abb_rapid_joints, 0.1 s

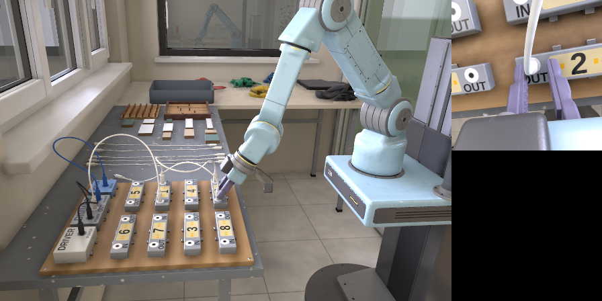R joints -24 40 -4 122 41 -17 -13, 563 151 51, 54 0 -84, 1 -100 1, 21. Torso joints 467. Camera 642 968 500, -10 -92 -37, -99 10 2
MoveAbsJ [-23.8,39.5,-3.9,122.0,41.1,-17.4,-13.1], vmax, fine, tool0;
g_MoveTo 21.2;
Set_torso [467.4];

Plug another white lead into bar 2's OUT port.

MoveAbsJ [-24.3,39.4,-4.3,122.0,41.4,-17.1,-13.2], vmax, fine, tool0;
